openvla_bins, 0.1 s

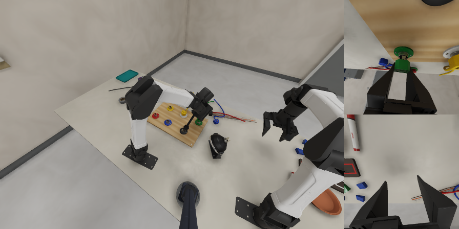R 506 115 595, 1 67 74, -91 -30 28, 75. L 179 26 754, 48 24 84, -59 -62 51, 31. Camera 642, 0 -65 -76

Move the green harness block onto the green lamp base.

128 128 128 128 128 128 255 127 129 130 129 128 128 73
